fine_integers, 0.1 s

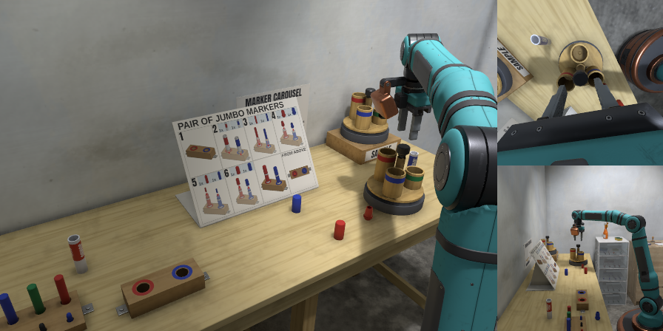R 558 -509 1032, -2 -5 -100, -92 40 0, 52. Camera -35 424 1483, 73 -48 -49, -55 -83 0
55841,-50906,103211,16899,-25905,468,5226

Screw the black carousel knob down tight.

55905,-50821,102653,21762,-22481,284,5226
